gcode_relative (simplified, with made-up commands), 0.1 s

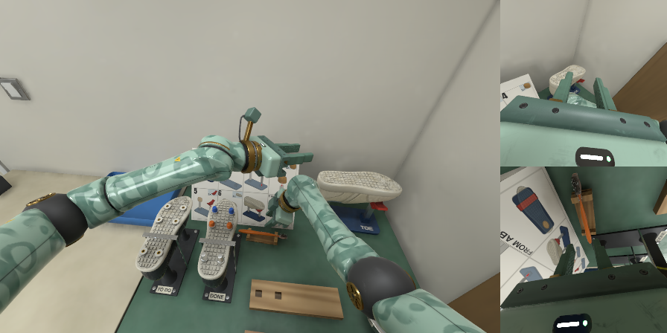R 569 9 925, 13 42 -90, -99 1 -14, 34. L 530 -50 1243, 51 -84 -20, -84 -53 10, 40. Base. Head 8 39. Camera 112 12 1530, 77 11 -63, 14 -99 0

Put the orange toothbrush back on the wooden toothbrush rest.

G4 P0
